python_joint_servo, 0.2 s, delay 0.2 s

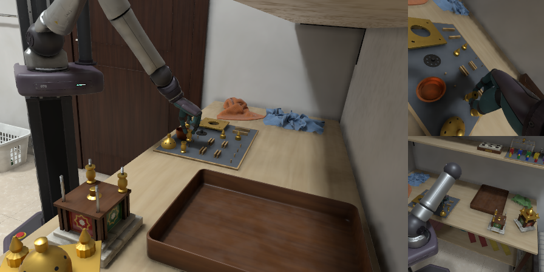R joints -22 56 36 106 48 -20 -77, 368 429 77, 1 0 -100, 50 86 0, 6, tips 15 31 124, 16 60 125, 7 44 65, -10 41 57, -21 40 52. Torso joints 735. Camera 1263 -113 472, -77 52 -37, 53 84 8
arm.servo_j([-0.388, 0.984, 0.630, 1.843, 0.846, -0.343, -1.343])
arm.gripper.move(0.006)
arm.move_thumb(0.015, 0.031, 0.124)
arm.move_index(0.016, 0.060, 0.125)
arm.move_middle(0.007, 0.044, 0.065)
arm.move_ring(-0.010, 0.041, 0.057)
arm.move_little(-0.021, 0.040, 0.052)
torso.move(0.735)

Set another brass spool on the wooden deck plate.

arm.servo_j([-0.397, 0.943, 0.611, 1.850, 0.885, -0.312, -1.358])
arm.gripper.move(0.000)
arm.move_thumb(0.017, 0.042, 0.121)
arm.move_index(0.018, 0.048, 0.122)
arm.move_middle(0.007, 0.045, 0.064)
arm.move_ring(-0.011, 0.042, 0.057)
arm.move_little(-0.022, 0.042, 0.050)
